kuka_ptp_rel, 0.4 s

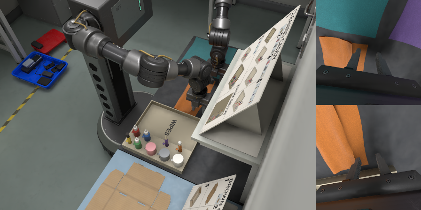R joints 91 7 -119 81 -61 5 -109, 547 -90 29, 0 0 -100, 100 8 0, 40. L joints 91 11 -119 87 -61 3 81, 534 112 28, 0 0 -100, 100 8 0, 40. Torso joints 745. Base. Camera 947 -884 1253, -38 47 -80, 83 54 -8

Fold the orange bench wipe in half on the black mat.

R: PTP_REL {A1 2.63, A2 1.36, A3 1.69, A4 4.98, A5 -2.11, A6 0.34, A7 2.85}
L: PTP_REL {A1 2.54, A2 1.34, A3 1.99, A4 5.19, A5 -2.33, A6 0.10, A7 3.25}
